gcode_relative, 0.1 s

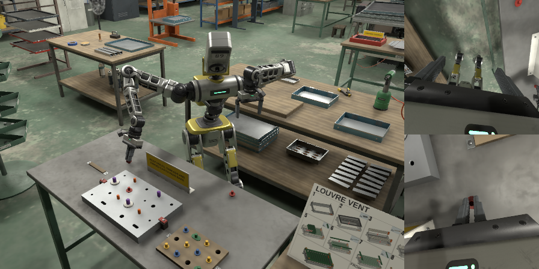R 184 -555 38, 21 -36 -91, -87 -49 -1, 11. L 402 34 312, 0 0 -100, 0 -100 0, 110. Base. Camera 1734 -683 1051, -82 29 -50, 33 94 0

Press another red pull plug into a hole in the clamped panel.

T1 G91 G1 X7.3 Y0.6 Z15.6 A0.0 B-0.1 C1.0 S0.0
